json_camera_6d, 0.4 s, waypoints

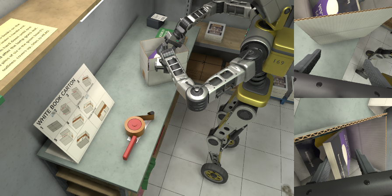R 108 -275 1431, -54 68 50, -78 -18 -59, 56. L 110 -156 1318, 6 20 98, 99 8 -7, 101. Base. Camera 1082, 0 -66 -75
{"right": {"position": [0.108, -0.275, 1.431], "rotation": [0.313, 0.709, -0.631, -0.783, -0.183, -0.594], "gripper": 0.056}, "left": {"position": [0.110, -0.156, 1.318], "rotation": [0.093, -0.976, 0.197, 0.994, 0.080, -0.073], "gripper": 0.101}, "base": [0.000, 0.000, 0.000]}

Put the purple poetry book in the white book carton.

{"right": {"position": [0.119, -0.248, 1.467], "rotation": [0.313, 0.711, -0.630, -0.866, -0.058, -0.496], "gripper": 0.110}, "left": {"position": [0.110, -0.156, 1.318], "rotation": [0.093, -0.976, 0.197, 0.994, 0.080, -0.073], "gripper": 0.101}, "base": [0.000, 0.000, 0.000]}
